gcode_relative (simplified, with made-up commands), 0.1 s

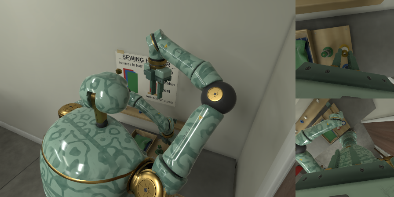R 316 -19 1354, 0 0 -100, -13 -99 0, 30. L 493 -1 915, 34 -1 -94, -6 -100 -1, 19. Base. Camera -196 -446 1749, 62 58 -53, 68 -73 1

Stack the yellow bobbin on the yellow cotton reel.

T2 G91 G1 X0.1 Y-0.5 Z-0.4 A0.0 B0.0 C0.0 S16.0
